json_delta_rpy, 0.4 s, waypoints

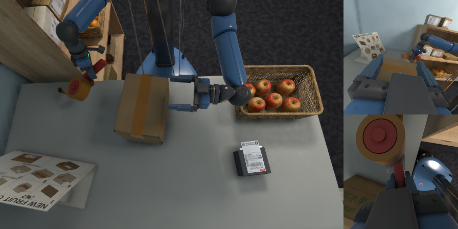R 374 -309 141, 18 -2 -98, -93 -34 -16, 26. L 565 68 320, -9 -100 0, -100 9 0, 94. Base. Camera 820 75 879, -30 -2 -95, 3 100 -3

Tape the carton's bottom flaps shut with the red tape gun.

{"right": {"position": {"x": 55.9, "y": -99.3, "z": -16.8}, "rotation": {"roll": -6.4, "pitch": 1.4, "yaw": 2.3}, "grip": 0.00}, "left": {"position": {"x": 0.1, "y": -0.4, "z": -0.8}, "rotation": {"roll": -0.1, "pitch": 0.1, "yaw": 0.0}}, "base": {"forward": 0.1, "left": 0.0, "turn_left": 0.0}}
